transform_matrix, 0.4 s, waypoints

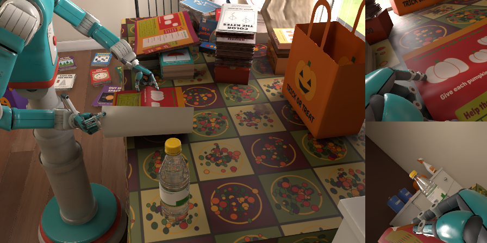R 227 -278 900, 95 -2 32, -4 -100 7, 0, tips 7 30 82, 13 32 82, 4 30 45, -6 27 39, -14 27 36. L 352 -8 790, -4 -61 -79, -100 6 1, 34, tips 17 -3 82, 14 -70 82, 4 -23 48, -6 -23 42, -13 -23 39. Camera 326 -1000 1432, 12 77 -63, 99 -16 -1
right matrix: -0.319 -0.044 0.947 0.227 0.084 -0.996 -0.017 -0.278 0.944 0.074 0.322 0.900; gripper: 0.000; thumb: 0.007 0.030 0.082; index: 0.013 0.032 0.082; middle: 0.004 0.030 0.045; ring: -0.006 0.027 0.039; little: -0.014 0.027 0.036
left matrix: -0.043 -0.998 -0.040 0.352 -0.789 0.059 -0.612 -0.008 0.613 0.005 -0.790 0.790; gripper: 0.034; thumb: 0.017 -0.003 0.082; index: 0.014 -0.070 0.082; middle: 0.004 -0.023 0.048; ring: -0.006 -0.023 0.042; little: -0.013 -0.023 0.039

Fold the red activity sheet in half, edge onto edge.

right matrix: -0.290 -0.005 0.957 0.229 0.363 -0.926 0.106 -0.240 0.886 0.378 0.271 0.913; thumb: 0.011 0.040 0.079; index: 0.013 0.025 0.079; middle: 0.004 0.029 0.044; little: -0.014 0.026 0.036
left matrix: -0.045 -0.998 -0.035 0.352 -0.791 0.057 -0.609 -0.008 0.610 0.000 -0.793 0.787; gripper: 0.047; thumb: 0.013 0.010 0.079; index: 0.014 -0.069 0.082; ring: -0.007 -0.022 0.042
